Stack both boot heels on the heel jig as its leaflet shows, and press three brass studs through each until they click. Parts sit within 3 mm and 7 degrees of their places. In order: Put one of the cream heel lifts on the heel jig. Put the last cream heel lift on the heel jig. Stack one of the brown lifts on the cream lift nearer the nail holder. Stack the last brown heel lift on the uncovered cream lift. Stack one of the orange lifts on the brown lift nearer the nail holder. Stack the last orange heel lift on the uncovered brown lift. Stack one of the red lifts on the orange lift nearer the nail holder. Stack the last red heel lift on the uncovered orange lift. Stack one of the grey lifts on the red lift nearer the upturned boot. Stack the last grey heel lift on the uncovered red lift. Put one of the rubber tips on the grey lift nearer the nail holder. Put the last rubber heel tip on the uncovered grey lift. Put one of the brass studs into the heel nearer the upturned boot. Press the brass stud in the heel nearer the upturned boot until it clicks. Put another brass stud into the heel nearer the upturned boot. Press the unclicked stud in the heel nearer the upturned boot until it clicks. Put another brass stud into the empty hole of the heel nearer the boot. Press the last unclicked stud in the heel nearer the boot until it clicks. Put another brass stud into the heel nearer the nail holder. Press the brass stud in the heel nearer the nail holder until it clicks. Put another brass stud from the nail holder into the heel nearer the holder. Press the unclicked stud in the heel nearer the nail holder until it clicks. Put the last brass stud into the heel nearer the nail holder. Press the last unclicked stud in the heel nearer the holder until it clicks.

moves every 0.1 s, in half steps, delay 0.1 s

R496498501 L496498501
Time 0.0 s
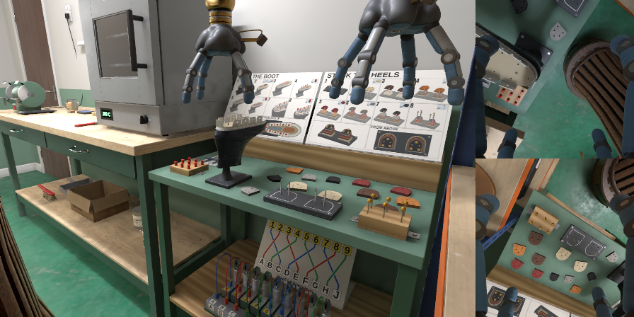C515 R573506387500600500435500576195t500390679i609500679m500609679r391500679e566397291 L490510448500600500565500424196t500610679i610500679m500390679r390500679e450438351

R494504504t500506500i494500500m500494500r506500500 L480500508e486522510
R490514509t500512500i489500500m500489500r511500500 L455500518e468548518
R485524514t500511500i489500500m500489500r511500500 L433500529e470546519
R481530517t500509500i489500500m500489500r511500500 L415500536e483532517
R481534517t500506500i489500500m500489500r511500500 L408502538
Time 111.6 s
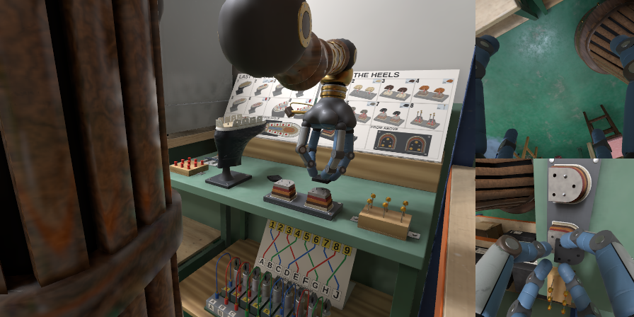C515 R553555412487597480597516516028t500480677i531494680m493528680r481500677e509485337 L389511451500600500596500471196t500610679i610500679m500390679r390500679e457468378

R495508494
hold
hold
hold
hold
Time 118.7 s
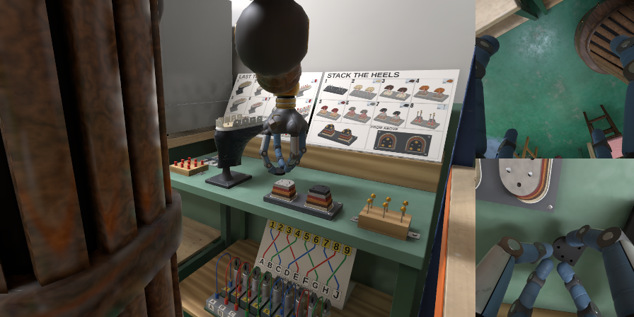C515 R538564457502600498463503593021t500482677i539497679m495524678r483500676e514485357 L389511451500600500596500471196t500610679i610500679m500390679r390500679e457468378

R496476472500432500500
R495478471500432500500
R495480471502432499500
R494480469502432499500
R493482465502432499500
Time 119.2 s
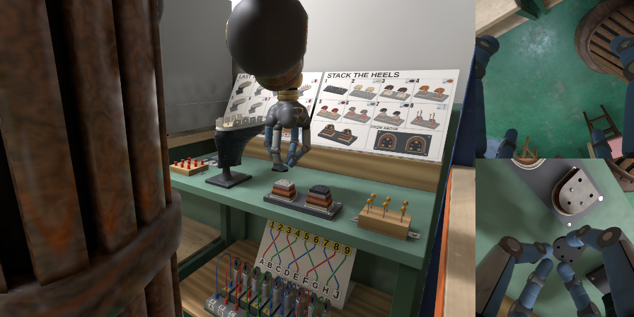C515 R538558450502600501414501551021t500482677i539497679m495524678r483500676e511486348 L389511452500600500596500471196t500610679i610500679m500390679r390500679e457468378

R493484465502432499500
R491490462502432499500
R489494460503432498500
R489500460503434498500
R488508459503438498500
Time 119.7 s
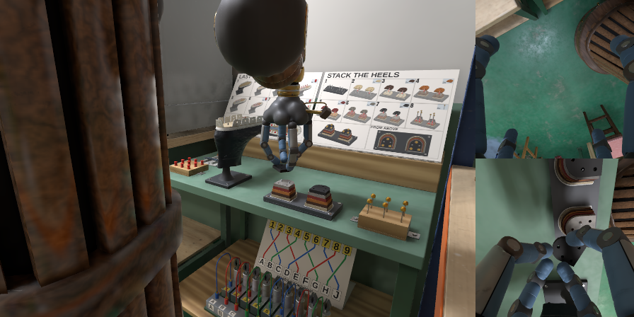C515 R536554440502600505401502487021t500482677i539497680m495524678r483500676e509485336 L389511452500600500596500471196t500610679i610500679m500390679r390500679e457468378

R490512465503448498500
R496514478503468498500
R497512490500486497500
hold
R499500498
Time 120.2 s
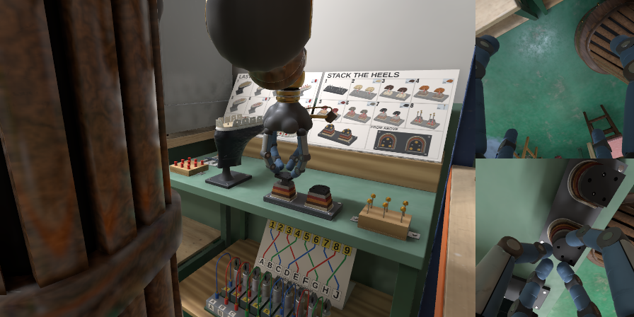C515 R534558433501600507414505449021t500482677i539497680m495524678r483500676e508484327 L389511451500600500596500471196t500610679i610500679m500390679r390500679e457468378

hold
hold
hold
hold
R494500499498496494500
R492500499496492488500
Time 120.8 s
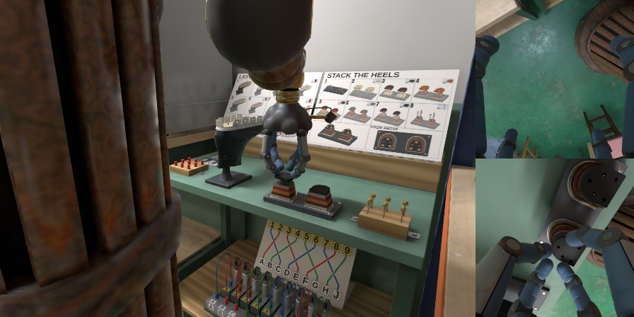C515 R534558433502600507414506449021t500482677i539497680m495523678r483500676e508484327 L389511451500600500596500471196t500610679i610500679m500390679r390500679e457468378

R493502498497492490500
R496502498
R499504498
R499506498
R499508498
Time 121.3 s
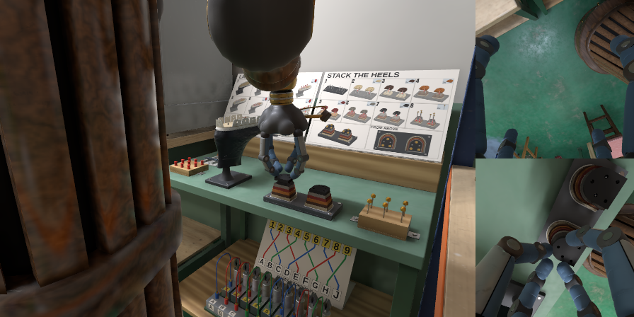C515 R533559433508600505417509445021t500482677i539497680m495523678r483500676e508484327 L389511451500600500596500471196t500610679i610500679m500390679r390500679e457468378

R499508498
R499506498
R499504498
hold
Rt500499500m504495498r499500500
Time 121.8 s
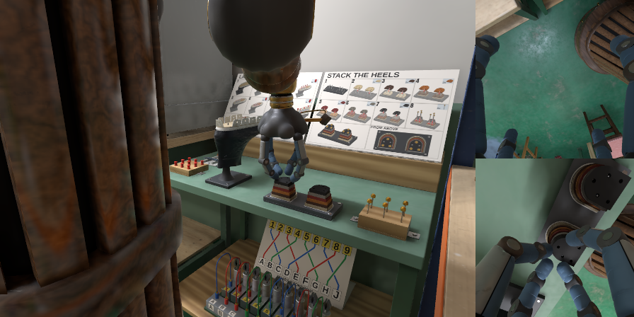C515 R533561433507600505417509445021t500482677i539497680m495523678r483500676e508484327 L389511452500600500596500471196t500610679i610500679m500390679r390500679e457468378

Rt500493501i495503497m504501499r493500501
Rt500482503i501503499m504513501r481500503
Rt500475502i506503500m504520501r474500503
Rt500480501i507503500m504520501
Rm504514500
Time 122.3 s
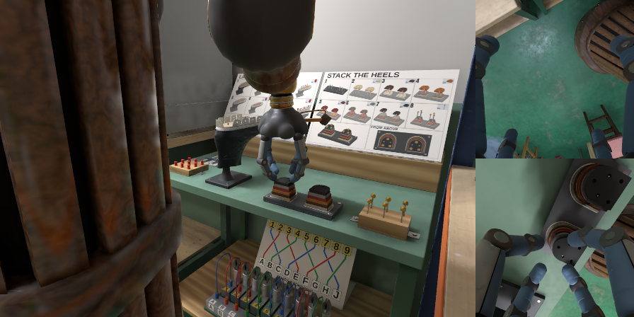C515 R533561433507600505417509445055t500462679i541500679m498537679r464500679e508484327 L389511452500600500596500471196t500610679i610500679m500390679r390500679e457468378

Rm502506500r495500500
Rm501501500
Ri500499500
hold
Ri499500500
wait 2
R499492498
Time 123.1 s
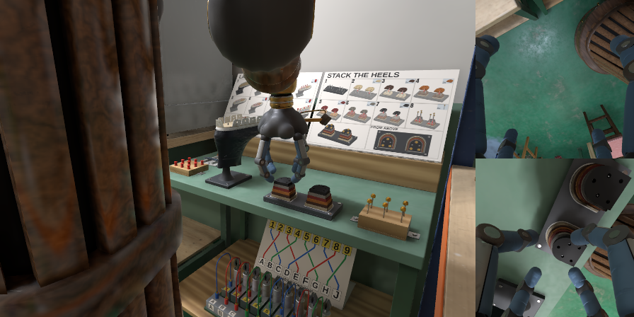C515 R533561433507600505417509445070t500455679i545500679m500545679r456500679e508484327 L389511451500600500596500471196t500610679i610500679m500390679r390500679e457468378

R502484496500502500500
R507482492
R513482487500504500500
R524480482498508501500
R532482475498510501500t500503500i497500500m500498500r503500500
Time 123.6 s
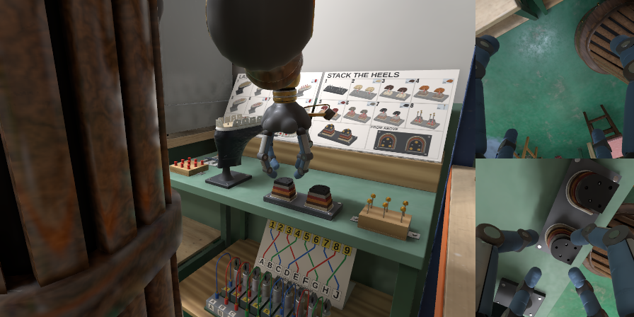C515 R536557431507600505415509448070t500455679i545500679m500545679r456500679e508484326 L389511452500600500596500471196t500610679i610500679m500390679r390500679e457468378

R539486472500510503500t500509500i492500500m500492500r509500500
R544490468500510503500t500512500i488500500m500489500r512500500
R544492468498512501500t500512500i488500500m500488500r512500500
R545494467498512501500t500512500i488500500m500488500r513500500
R545496467498512501500t500512500i488500500m500488500r513500500
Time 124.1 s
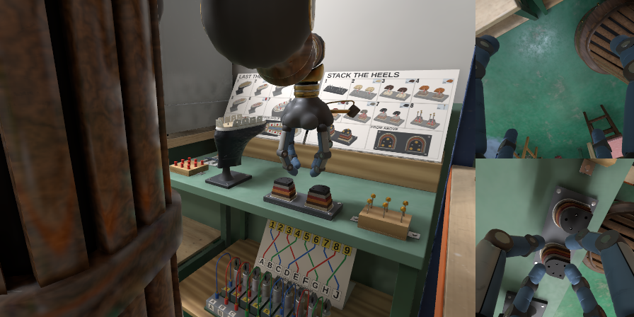C515 R547554423506600504410507457046t500468679i533500679m500534679r468500679e507484323 L389511451500600500596500471196t500610679i610500679m500390679r390500679e457468378

R543498467500512503500t500512500i487500500m500488500r512500500
R543498467500512503500t500506500i494500500m500493500r507500500
R544498468498512501500t500504499i494500499m500494499r505500499
R544498468498512501500t500502499i496500498m500497498r504500498
R544498468498512501500t500505498i493500497m500494497r507500497
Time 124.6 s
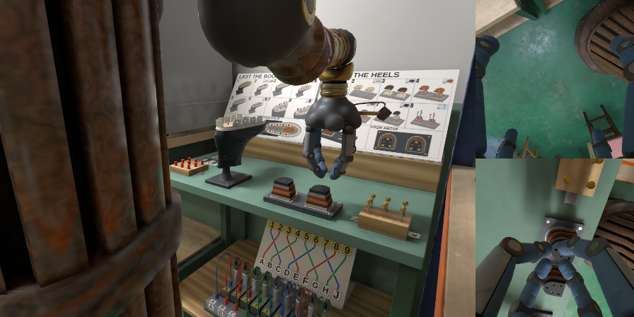C515 R560554414503600502406504467020t500481679i520500679m500521679r481500679e506483322 L389511451500600500596500471196t500610679i610500679m500390679r390500679e457468378

R544500468498512501500t500500499i499500500m500499500r501500500
R544500468498512501500t500502499i496500498m500496499r504500498
R544500468498512501500t500498502i502500502m500501502r497500502
R543502467498512501500i502500501r497500501
R541504468498512501500t500498501
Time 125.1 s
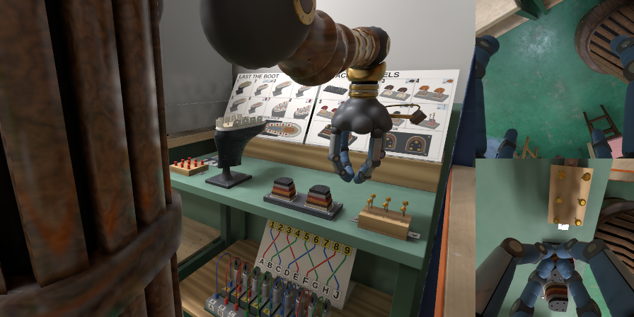C515 R573554406501600501402501479015t500483678i516500678m500518678r484500678e507484323 L389511451500600500596500471196t500610679i610500679m500390679r390500679e457468378

R536506472498510501500
R525508480500508500500
R516510488
R507510492499502498500
R502506496
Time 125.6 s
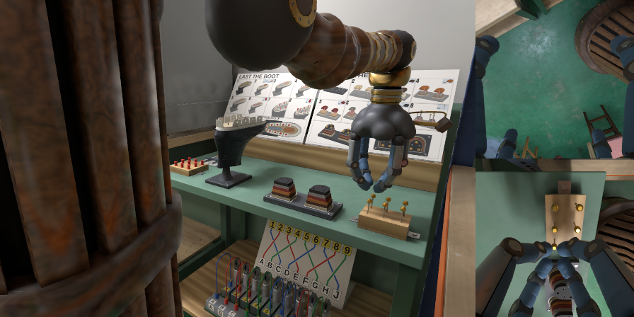C515 R580557400500600500401500486017t500481679i518500679m500519679r481500679e507484325 L389511451500600500596500471196t500610679i610500679m500390679r390500679e457468378

R499502498
hold
hold
R497512500
R497526500
R497526500
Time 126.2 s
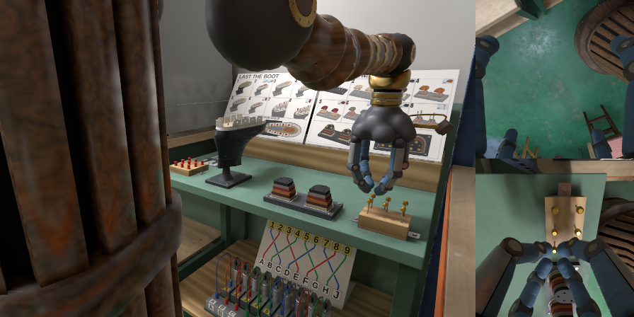C515 R581559400501600500401501486017t500481679i518500679m500519679r481500679e507484326 L389511451500600500596500471196t500610679i610500679m500390679r390500679e457468378

R497516500
R497508500
hold
hold
Rt500503500i498500500m500497500r503500500
R499498498t500505500i495500500m500495500r505500500
